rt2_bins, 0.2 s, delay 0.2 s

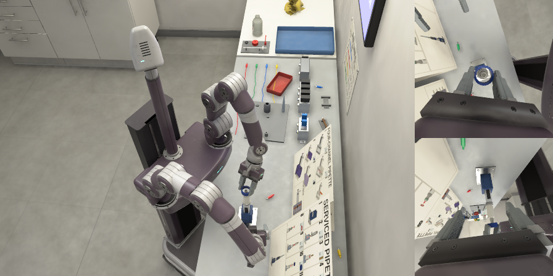R 417 -56 226, -48 58 -66, -77 -64 -1, 94. L 300 66 259, 1 -42 -91, -100 -3 0, 42. Base. Camera 866 -647 1707, -47 44 -76, 76 64 -10

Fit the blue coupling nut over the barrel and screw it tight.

0 128 128 128 128 128 128 0 128 128 122 128 128 128 168 128 128 128
